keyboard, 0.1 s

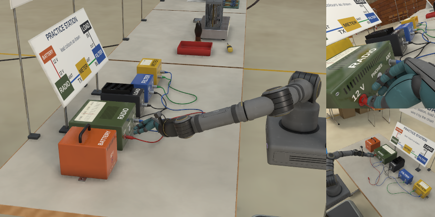R -91 751 1486, -89 45 4, 5 -1 100, 11, tips 13 27 105, 18 51 106, 3 52 105. Base. Camera 821, 0 41 91, 100 -1 0

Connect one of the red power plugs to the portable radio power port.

> d3 r1 q3 l1 z12
